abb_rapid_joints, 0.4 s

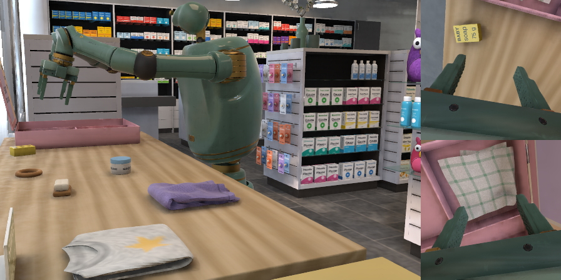R joints 106 19 -75 61 114 -112 -10, 686 -138 195, 25 7 -97, 97 -6 25, 70. L joints 100 5 -61 52 103 -120 -9, 687 62 187, 25 -6 -97, -97 2 -25, 70. Torso joints 223. Base. Camera 801 1586 267, -41 -90 -15, -91 42 1
T_ROB_R: MoveAbsJ [106.2,18.6,-74.9,61.0,114.2,-112.1,-9.8], vmax, fine, tool0;
T_ROB_R: g_MoveTo 70.1;
T_ROB_L: MoveAbsJ [100.5,4.8,-61.4,52.2,103.2,-120.0,-9.3], vmax, fine, tool0;
T_ROB_L: g_MoveTo 69.7;
Set_torso [223.1];
Set_base [0.0,0.0,0.0];

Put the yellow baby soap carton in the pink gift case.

T_ROB_R: MoveAbsJ [106.1,18.7,-74.9,61.0,114.2,-112.0,-9.8], vmax, fine, tool0;
T_ROB_L: MoveAbsJ [100.5,4.7,-61.4,52.1,103.1,-120.0,-9.3], vmax, fine, tool0;
Set_base [0.1,109.2,0.0];
